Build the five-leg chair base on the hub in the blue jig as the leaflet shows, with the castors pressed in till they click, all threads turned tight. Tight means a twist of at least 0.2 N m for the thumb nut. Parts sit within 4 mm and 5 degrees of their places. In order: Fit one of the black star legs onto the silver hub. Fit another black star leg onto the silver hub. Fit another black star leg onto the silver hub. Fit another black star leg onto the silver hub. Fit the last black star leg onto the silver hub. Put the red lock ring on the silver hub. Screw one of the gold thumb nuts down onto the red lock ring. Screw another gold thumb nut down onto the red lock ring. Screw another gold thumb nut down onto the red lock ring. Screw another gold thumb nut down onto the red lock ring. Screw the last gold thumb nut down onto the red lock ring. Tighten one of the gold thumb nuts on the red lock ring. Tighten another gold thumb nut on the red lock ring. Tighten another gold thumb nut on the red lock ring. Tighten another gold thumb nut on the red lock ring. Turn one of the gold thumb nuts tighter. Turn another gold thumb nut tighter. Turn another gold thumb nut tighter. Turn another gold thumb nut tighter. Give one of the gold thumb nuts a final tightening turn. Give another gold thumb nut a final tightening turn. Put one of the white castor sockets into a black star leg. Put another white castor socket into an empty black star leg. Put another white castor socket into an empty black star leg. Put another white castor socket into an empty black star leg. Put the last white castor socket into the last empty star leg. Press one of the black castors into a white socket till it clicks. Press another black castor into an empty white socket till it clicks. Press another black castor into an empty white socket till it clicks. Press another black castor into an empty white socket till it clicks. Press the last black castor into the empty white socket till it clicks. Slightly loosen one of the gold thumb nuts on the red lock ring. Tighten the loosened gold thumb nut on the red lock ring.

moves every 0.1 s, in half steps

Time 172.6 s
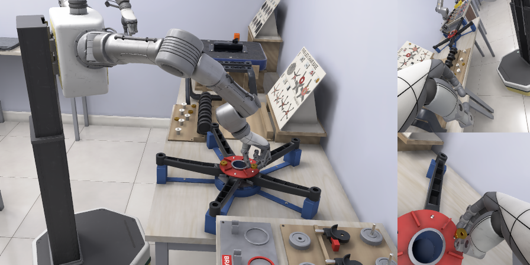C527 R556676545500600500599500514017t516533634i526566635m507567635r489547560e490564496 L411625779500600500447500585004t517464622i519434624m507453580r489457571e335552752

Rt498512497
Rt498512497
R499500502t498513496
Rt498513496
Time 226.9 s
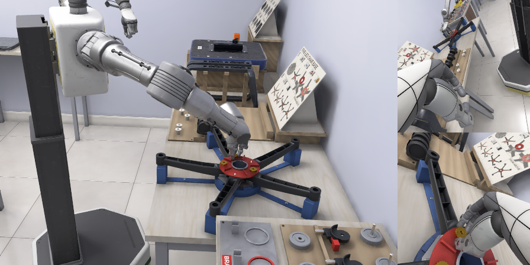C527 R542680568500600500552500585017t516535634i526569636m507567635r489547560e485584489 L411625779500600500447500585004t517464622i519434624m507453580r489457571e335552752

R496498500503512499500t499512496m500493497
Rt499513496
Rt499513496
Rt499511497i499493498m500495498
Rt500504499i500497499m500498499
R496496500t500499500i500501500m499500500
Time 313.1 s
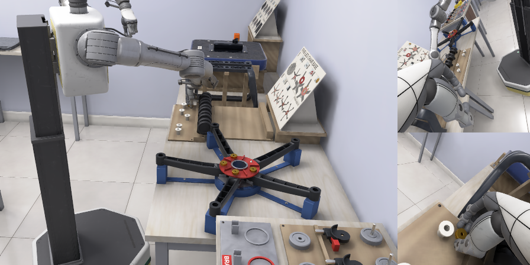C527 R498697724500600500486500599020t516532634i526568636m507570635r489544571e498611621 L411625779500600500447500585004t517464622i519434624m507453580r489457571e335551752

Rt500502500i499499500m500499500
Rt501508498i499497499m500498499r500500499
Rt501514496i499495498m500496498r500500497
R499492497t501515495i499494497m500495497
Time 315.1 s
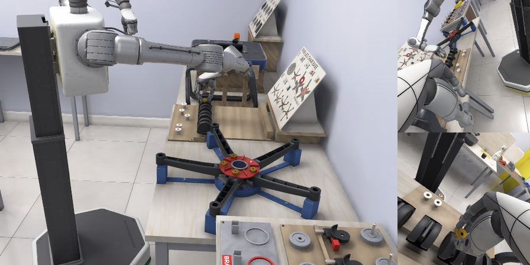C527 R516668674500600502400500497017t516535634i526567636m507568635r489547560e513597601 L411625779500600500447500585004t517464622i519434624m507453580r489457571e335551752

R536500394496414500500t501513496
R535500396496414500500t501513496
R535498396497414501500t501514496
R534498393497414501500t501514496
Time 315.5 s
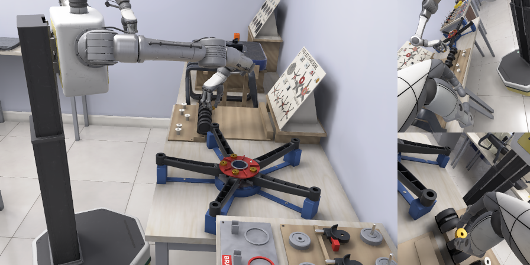C527 R524668652500600502422501438017t516534634i526567636m507568635r489547560e516591595 L411625779500600500447500585004t517464622i519434624m507453580r489457571e335551752

R536498394496414500500t501514496
R536498394496414500500t501514496
R536498394498414499500t501514496
R534498393497414501500t501513496
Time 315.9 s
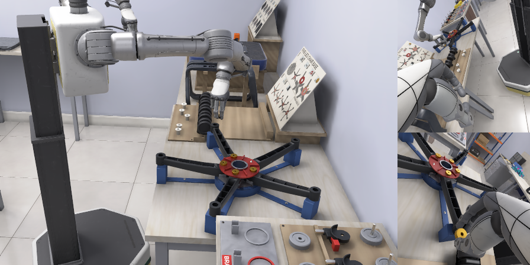C527 R532668630500600501474502404017t516534634i526567636m507568635r489547560e520580582 L411625779500600500447500585004t517464622i519434624m507453580r489457571e335551752

R536498394497414501500t501513496e506442430
R535500396498414499500t501513496e502444421
R535498396498414499500t501514496
R536498394497414501500t501514496
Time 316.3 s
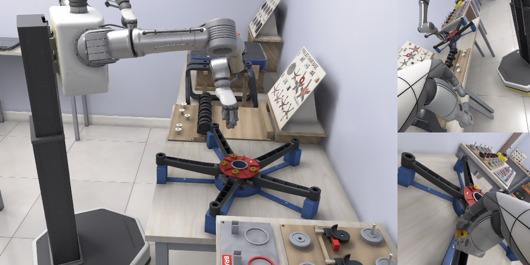C527 R539668611500600501529501404017t516534634i526567636m507568635r489547560e521568563 L411625779500600500447500585004t517464622i519434624m507453580r489457571e335551752

R534498393498414499500t501514496
R534498393498414499500t501513496m499493497
R535498396500416500500t501513496
R535500396500416500500t501513496e448468371
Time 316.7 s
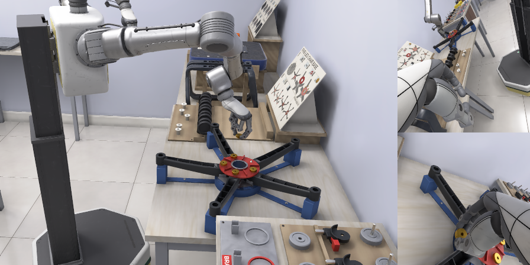C527 R548668586499600500585501447017t516534634i526567636m506568635r489547560e515559537 L411625779500600500447500585004t517464622i519434624m507453580r489457571e335551752

R534498393500416500500t500513496m500493497e436472371
R530502400501420498500t500513496e433486381
R526518416501434498500t500513496e446514407
R520532435501452498500t500513496e467524440
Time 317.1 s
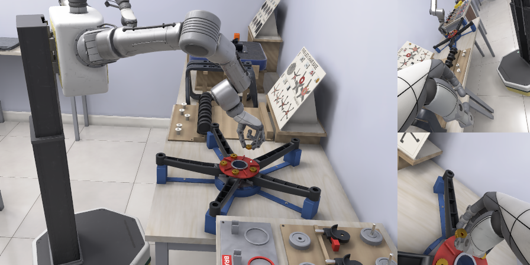C527 R554670567499600499600501502017t516534634i526566636m506568635r489547560e502556512 L411625779500600500447500585004t517464622i519434624m507453580r489457571e335551752

R513536464501474498500t500514496
R506530485501490498500t500514496
R500516496t500514496
Rt500513496
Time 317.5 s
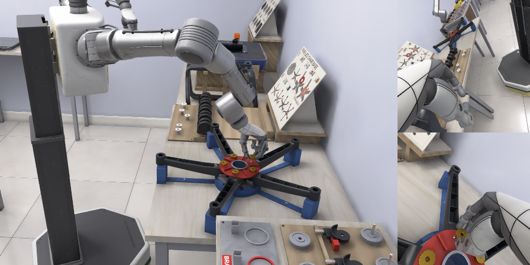C527 R557676562500600500599500514017t516534634i526566636m506568635r489547560e501560510 L412625779500600500447500585004t517464622i519434624m507453580r489457571e336551752

R496498498500500500500t500513496
Rt500513496
R499500497t500513496
R500502500t500513496
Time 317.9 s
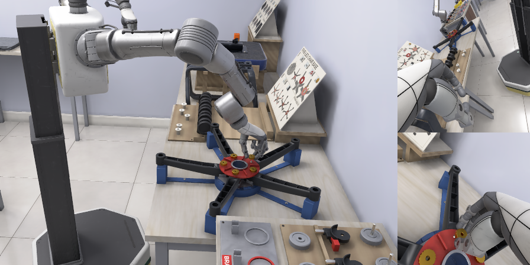C527 R556676562500600500599500514017t516534634i526566636m506568635r489547560e501560509 L411625779500600500447500585004t517464622i519434624m507453580r489457571e335551752

R500508504t500513496
R502514505t500514496
R501514503t500513496
R500508500t500513496
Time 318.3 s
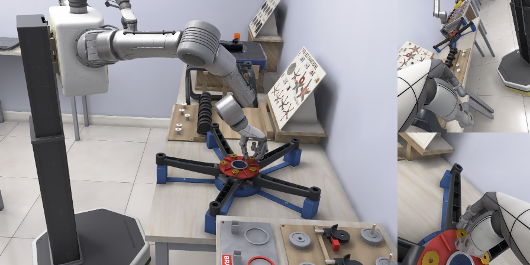C527 R557679563500600499599500514017t516534634i526566636m506568635r489547560e503562511 L411625779500600500447500585004t517464622i519434624m507453580r489457571e335551752

Rt500514496
R498502499t500514496m500494498
Rt500514496
Rt500514496
R499502497500506500500t500514496
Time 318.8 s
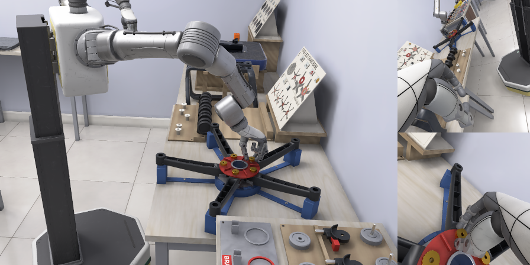C527 R557679563500600500599500514017t516534634i526566635m506568635r489547560e503562511 L411625779500600500447500585004t517464622i519434624m507453580r489457571e336551752

R499502497502522501500t499514496
R499502497502548501500t499514496
R501502498500582500500t499514496
R503502499500608500500t499514496e543526563
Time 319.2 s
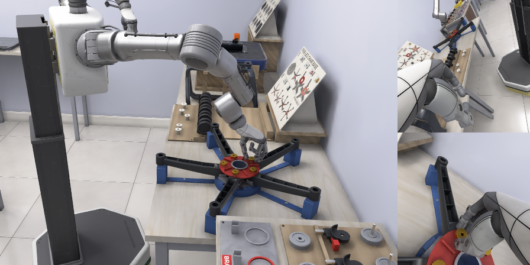C527 R557679563500600501598501479017t516534634i526566635m506568635r489547560e505565514 L411625779500600500447500585004t517464622i519434624m507453580r489457571e336551752

R503502499498620499500t499514496
R501502498498622499500t499514496
R501502498499620502500t499514496i499495498
R502502496499620502500t499515496
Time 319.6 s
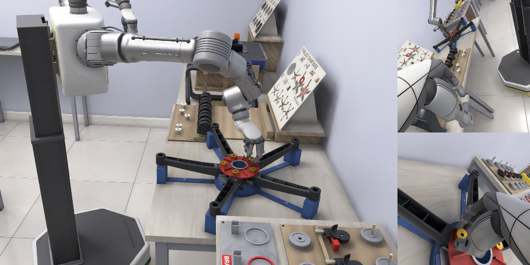C527 R557679563501600501555500417017t516533634i526565635m506567635r489547560e514572528 L411625779500600500447500585004t517464622i519434624m507453580r489457571e336551752

R500502496499620502500t499515496e525548557
R500502496500620500500t499515496
R500502496500620500500t499515496
R500502496499620502500t499514496
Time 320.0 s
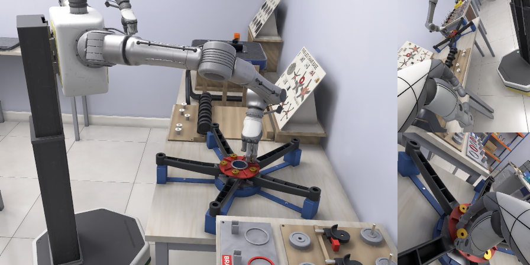C527 R558679563501600500460500409017t516534634i526566635m506568635r489547560e517582536 L411625779500600500447500585004t517464622i519434624m507453580r489457571e335551752

R498502495500620500500t499514496
R498502495500620500500t499514496
R497502494502620501500t499514496i498493498
R497502494503620499500t499514496
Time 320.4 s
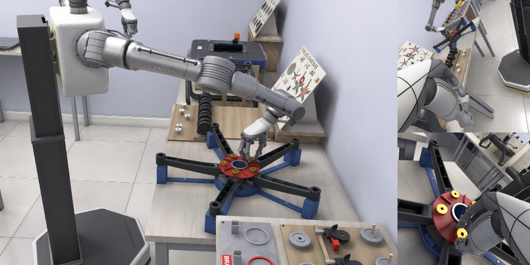C527 R557679562500600499403500474017t516534634i526566635m506568635r489547560e516593535 L411625779500600500447500585004t517464622i519434624m507453580r489457571e335551752

R497502494501620498500t499514496
R496502495501620498500t499514496e469516428
R496502495503622499500t499514496
R496502495503622499500t498514496
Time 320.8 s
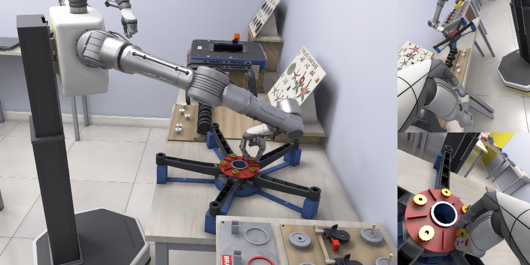C527 R557679562500600498419501558017t516534634i525566635m506568635r489547560e509596520 L411625779500600500447500585004t517464622i519434624m507453580r489457571e335551752

R496502495503622499500t498514496
R496502498503620499500t498514496
R496502498503620499500t498514496e436466417
R496502498504612497500t498514496
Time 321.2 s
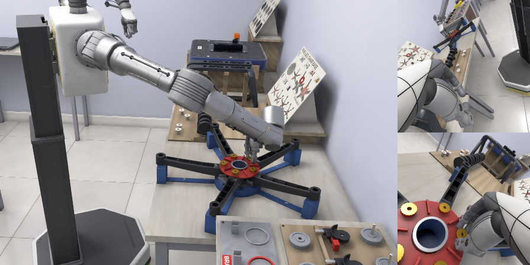C527 R557679562499600498495502600017t516534634i525566635m506568635r489547560e496591500 L411625779500600500447500585004t517464622i519434624m507453580r489457571e335551752

R496502498504586497500t498514496
R496502498504554497500t498514496
R496502498503526499500t498514496
Rt498514496
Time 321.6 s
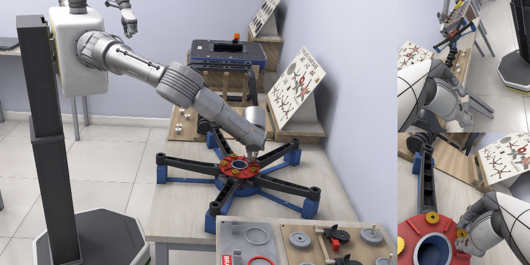C527 R557679562500600500538500592017t516534634i525566635m506568635r489547560e491585494 L411625779500600500447500585004t517464622i519434624m507453580r489457571e336551752

Rt498514496
Rt498514496
Rt498509498i499496499m500496499
R499500497t500502500i500499500m500499500
R502498496t500499500i500501500m500501500
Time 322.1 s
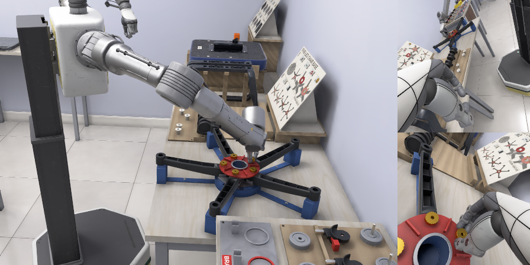C527 R557679562500600500539500592018t516533635i526567636m506569635r489547560e491585494 L411625779500600500447500585004t517464622i519434624m507453580r489457571e335551752

R502496496
R500494496500492500500t500499500i500501500m500501500
R499488497500468500500t500499500m500501500
R501486498500440500500t499497500i499503500m500503500
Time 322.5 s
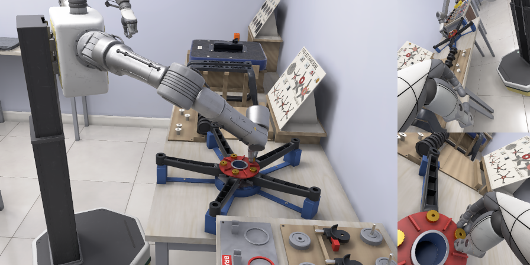C527 R557678562500600500523500597021t515532635i526569636m506570635r489547560e491586495 L411625779500600500447500585004t517464622i519434624m507453580r489457571e335551752

R501492498500412500500i499502499m500503499
R500496500500396500500t500497500i500503500m500502500r500498504
R500498500499390502500m501500500r500497507e566528587
R500498500497388501500r500497507
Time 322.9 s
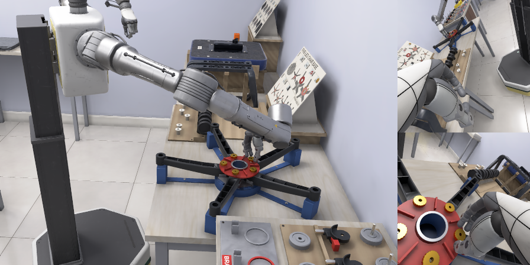C527 R557677562500600501449500586027t515529635i526572636m507573635r489544565e501593506 L411625779500600500447500585004t517464622i519434624m507453580r489457571e336551752

R501496503497388501500r500499506
R498498504497386501500r500500504
R499496502497388501500r500500503
R497496501497388501500
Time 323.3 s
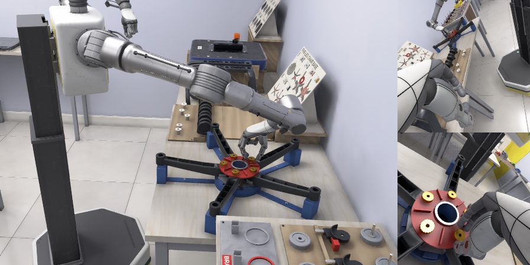C527 R557677562501600501402500521027t515529634i526572636m507572635r489544570e512595525 L411625779500600500447500585004t517464622i519434624m507453580r489457571e335550752

R497496501496386500500
R497498501496386500500r500500501
R500498500496388500500
R498498499496388500500
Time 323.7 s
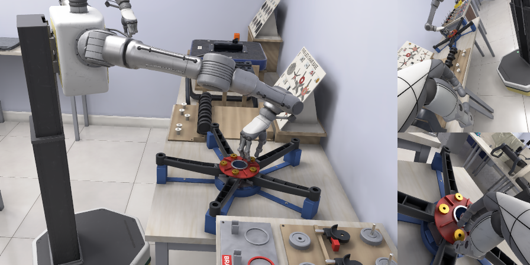C527 R557677563500600501419501441027t515529634i526572636m507572635r489544571e517589535 L411625779500600500447500585004t517464622i519434624m507453580r489457571e335550752

R498496499497388501500
R498496499498386499500e502450501 Le507502504
R499498497498386499500
R497498496498388499500
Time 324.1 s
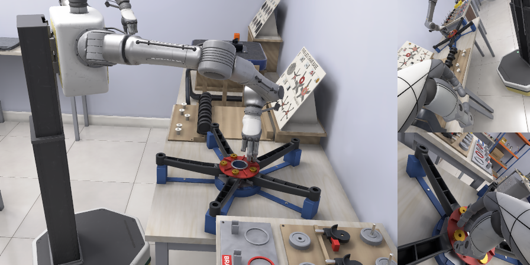C527 R557677563500600500490500400027t515529634i526572636m507572635r489544572e517579534 L411625779500600500447500585004t517464622i519434624m507453580r489457571e335551752

R496496498500388500500
R496498498500388500500
R497498496500388500500e474458452
R499498497501388498500
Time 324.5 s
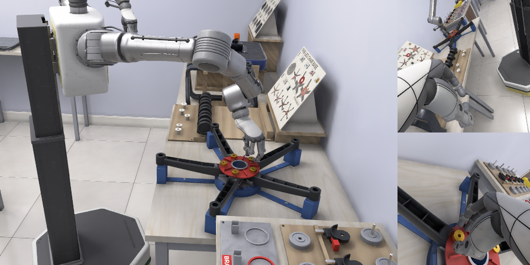C527 R557677563499600500567500426027t515529634i526572636m507572635r489544572e512570525 L411625779500600500447500585004t517464622i519434624m507453580r489457571e336551752

R496498498501388498500
R496500498501394498500
R497502496503412499500
R497506496503434499500
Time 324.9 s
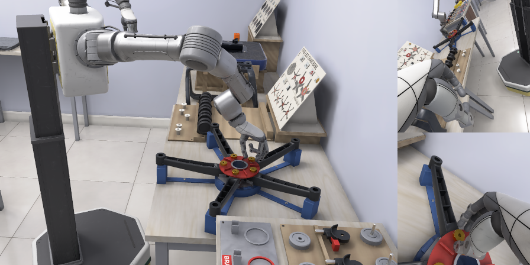C527 R557677563500600499599500488027t515529634i526572636m507572635r489544572e504565512 L411625779500600500447500585004t517464622i519434624m507453580r489457571e336551752

R497510496503464499500
R497512496e503502504
R498508499e507504508
hold
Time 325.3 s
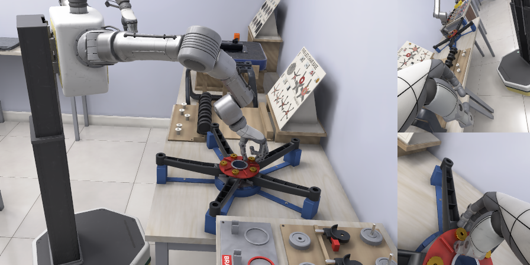C527 R557680563500600500600500497027t515529634i526572636m507572635r489544572e503565511 L411625779500600500447500585004t517464622i519434624m507453580r489457571e336551752

hold
hold
hold
hold
R500500500
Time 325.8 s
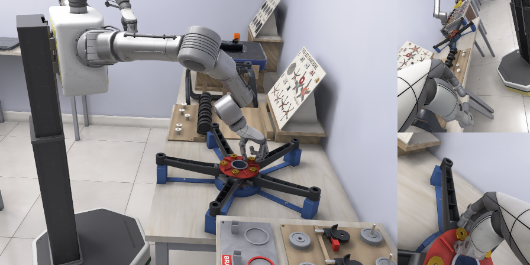C527 R557680563500600500600500497027t515529634i526572636m507572635r489544572e503565511 L411625779500600500447500585004t517464622i519434624m507453580r489457571e336550752

hold
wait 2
R499498497500502500500t501503500i500496500m500498500
R499498497500504500500t501506500i500494500m500495500
R498500499500506500500i500493500
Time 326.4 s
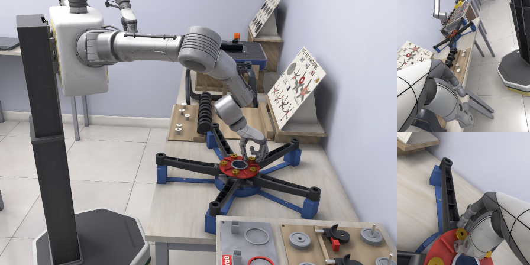C527 R557680563500600501600500496023t515531635i526569636m507570635r489544572e503565511 L411625779500600500447500585004t517464622i519434624m507453580r489457571e336550752

R498500499500510500500t500501500i500493500m500495500
R499500497500514500500t500503499i500498499m500499500
R499500497500520500500t501509498i499496499m499497499r500500499
R498500499500534500500t502515496i498495498m499495498r500500497
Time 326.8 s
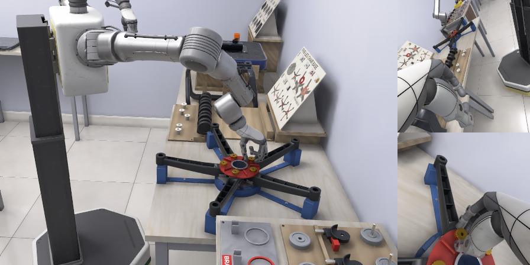C527 R557680563500600501599500485019t515531635i526566636m507568636r489544571e504566512 L411625779500600500447500585004t517464622i519434624m507453580r489457571e336550752

R498498499500552500500t502517495i498493497m499493497
R500500500500576500500t502516495r500500497e535518553
R501500498500600500500t501516495i499491497m500493497r500500497
R500498500497610501500t501516496r500500497
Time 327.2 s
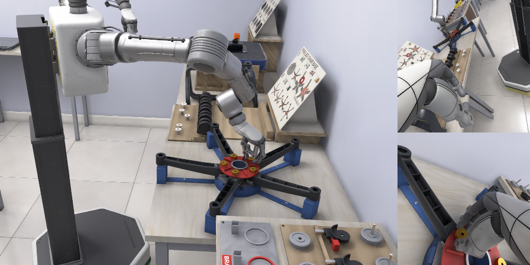C527 R557680563500600501577501436017t516533634i526566635m506567635r489544567e510570521 L411625779500600500447500585004t517464622i519434624m507453580r489457571e336551752

R500498500497612501500t501516495i499492498r500500497
R501498498499612502500t501516496r500501497
R501500498500612500500t501516496r500501497
R501500498500612500500t501516495r500501497
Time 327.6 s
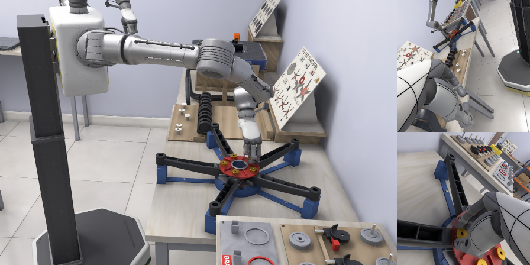C527 R557680563501600500505500400017t516533635i526565635m506567635r489545564e516579532 L411625779500600500447500585004t517464622i519434624m507453580r489457571e336551752

R501498498500612500500t501516495r500501497
R501500498500612500500t501516495m500493497
R501500498500610500500t501515495r500501499
R501498498502610501500t501515496m500492497
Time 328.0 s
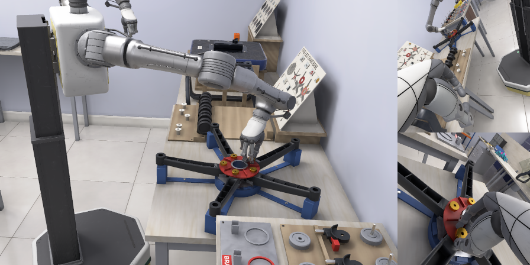C527 R557680563500600499430499429017t516534634i526566636m507568635r489546561e517589537 L411625779500600500447500585004t517464622i519434624m507453580r489457571e335551752

R501500498503612499500t501515496e492540493
R500500496501612498500t500515496i498491497
R500500496501610498500t500515496
R500500496501612498500t500515496
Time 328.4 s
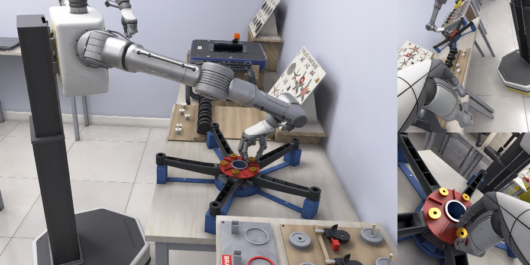C527 R557680563500600499400500504017t516534634i527566636m507568635r489546561e515597532 L411625779500600500447500585004t517464622i519434624m507453580r489457571e335551752

R500500496503612499500t500515496
R500500496503612499500t500515496
R499500497501612498500t500515495
R499500497502612496500t500515495
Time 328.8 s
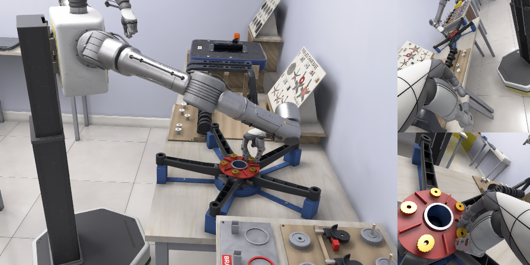C527 R557680563499600498436501576017t516534635i527566636m507568635r489546561e506598515 L411625779500600500447500585004t517464622i519434624m507453580r489457571e335551752

R499500497502612496500t500515495e437470408
R497500496504614497500t500515495 Le503504504
R497500496504608497500t500515495
R499498497502584496500t500515495
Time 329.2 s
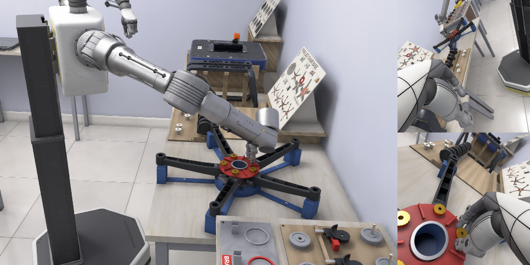C527 R557680563498600499512501599017t516533634i527566636m507567635r489546561e494591497 L411625779500600500447500585004t517464622i519434624m507453580r489457571e335551752

R499498497502558496500t500515496
R499498497502530496500t500515496
R499498497501510498500t500515496
Rt500516495
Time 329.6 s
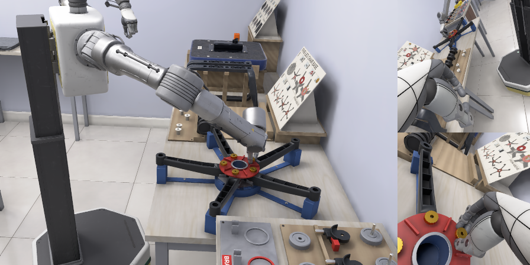C527 R557680562499600500539500592017t516533634i527566636m507567635r489546561e491587494 L411625779500600500447500585004t517464622i519434624m507453580r489457571e335551752

Rt500515496
Rt500512497i498494498m500495498
Rt500504499i499498499m500498499
R499496497t500499500i500501500m500501500
R499494497
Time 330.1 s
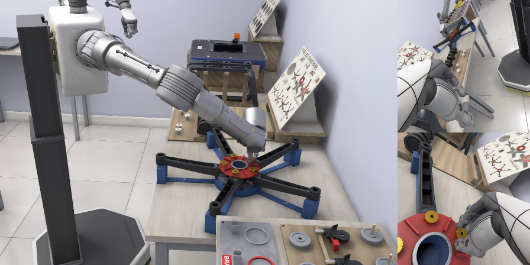C527 R557680562499600500539500592019t516533634i527567636m507569635r489546561e491587494 L411625779500600500447500585004t517464622i519434624m507453580r489457571e335551752

R498492499500496500500t500499500
R498488499500472500500t500499500i500500499m500500499
R498484499500444500500t500497500i500502500m500503500
R501490498500418500500t499496500i500504500m500504500
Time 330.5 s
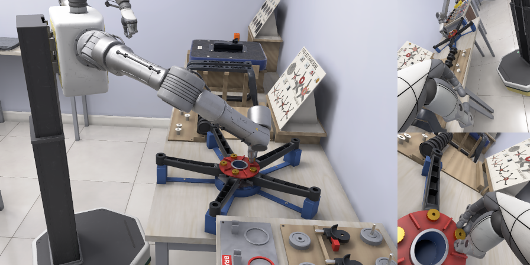C527 R557678562500600500519500598022t515531634i527568635m507570635r489546561e492589495 L411625779500600500447500585004t517464622i519434624m507453580r489457571e335551752

R502496501500398500500t500497500m500503500
R500500500500390500500t500499500i499503500m500501500r500498505
R499498502499388502500t500501500r500499506
R499498502497388501500r500499506
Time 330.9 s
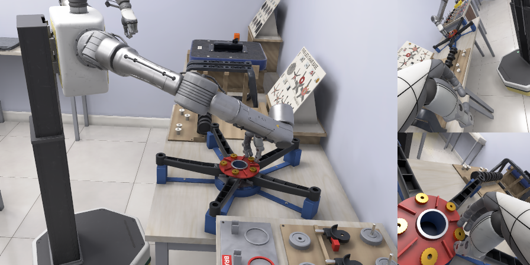C527 R558678562501600501444500583028t515528634i526572636m507573635r489544565e503596510 L412625779500600500447500585004t517464622i519434624m507453580r489457571e335551752

R499498502497386501500r500499506
R497498501497386501500
R499496502496388500500r500499503
R499496502496388500500e535476577
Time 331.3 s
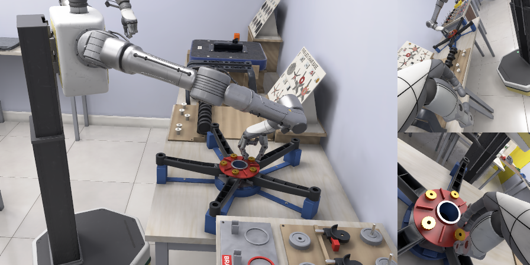C527 R558678562501600502401501514027t515529635i526573636m507573635r489543570e513597528 L411625779500600500447500585004t517464622i519434624m507453580r489457571e335551752

R497498501495388502500r500500501
R497498501496388500500
R497498501497386501500
R498498499497386501500
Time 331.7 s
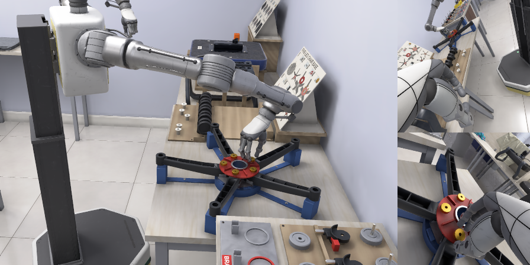C527 R557678563500600501423501436027t515529635i526573636m507573635r489543571e517589536 L411625779500600500447500585004t517464622i519434624m507453580r489457571e335551752

R498498499498388499500
R498498499498388499500
R496498498498386499500e493452480
R497498496498388499500
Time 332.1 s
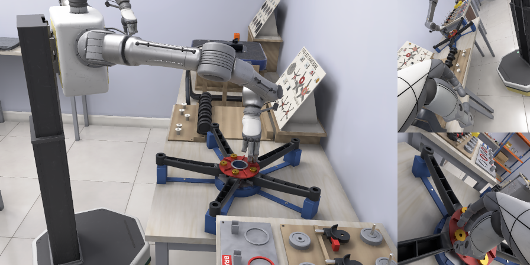C527 R557678563500600500496500400027t515529635i526573636m507573635r489543571e516579532 L411625779500600500447500585004t517464622i519434624m507453580r489457571e335551752

R496498498500388500500
R496498498500388500500
R497498496501388498500
R497500496501388498500e463468439
